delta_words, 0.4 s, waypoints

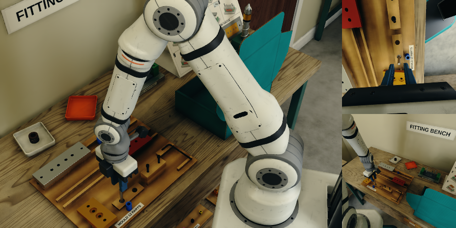R -139 961 711, -1 100 0, 73 0 -68, 22. Base. Camera 1913, 0 70 71, 100 0 0

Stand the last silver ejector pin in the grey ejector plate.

R down 32 away 1 B500500500
